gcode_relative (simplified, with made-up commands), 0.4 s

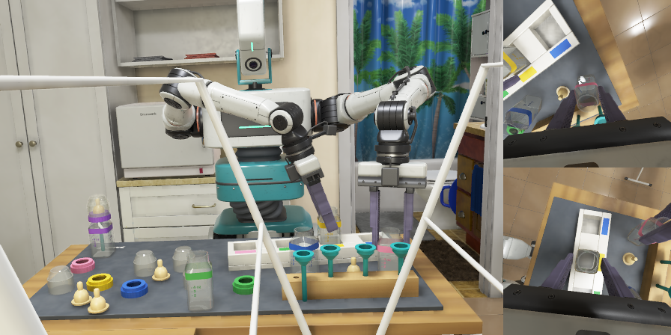R 463 167 955, -3 34 -94, 100 10 0, 63. L 598 278 943, 11 -4 -99, 34 94 0, 49. Base. Camera 1524 50 1285, -98 -5 -18, -4 100 -5

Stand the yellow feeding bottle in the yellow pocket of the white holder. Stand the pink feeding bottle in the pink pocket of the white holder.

T1 G91 G1 X0.4 Y-0.4 Z25.8 A0.0 B0.0 C-0.2 S62.7
T2 G91 G1 X0.0 Y0.0 Z0.0 A0.0 B0.0 C0.0 S45.2
